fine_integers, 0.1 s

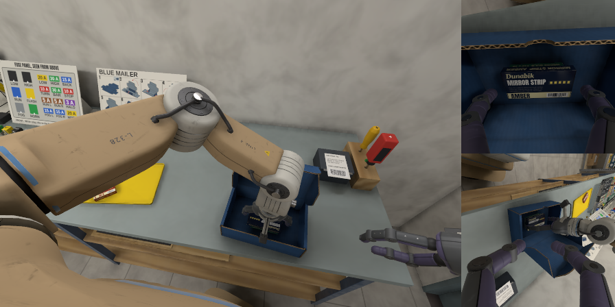R 331 -166 1096, 7 71 -70, -11 70 71, 36, tips 0 -26 146, 0 26 147. L 390 50 908, 26 4 -97, -16 99 0, 119, tips 0 69 146, 0 -67 147. Base. Head 25 47. Camera 88 31 1509, 62 29 -73, 42 -91 0
33131,-16643,109576,-1214,27965,11728,3551,0,-2617,14625,0,2594,14650,39009,4992,90800,-2319,28690,239,11921,0,6851,14606,0,-6730,14675,0,0,0,4365,8205

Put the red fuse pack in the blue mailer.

33130,-16650,109576,-1217,27971,11696,3554,0,-2634,14630,0,2605,14717,37974,5603,94387,-2357,28702,274,11943,0,6855,14602,0,-6741,14666,-1,1,1,4376,8205
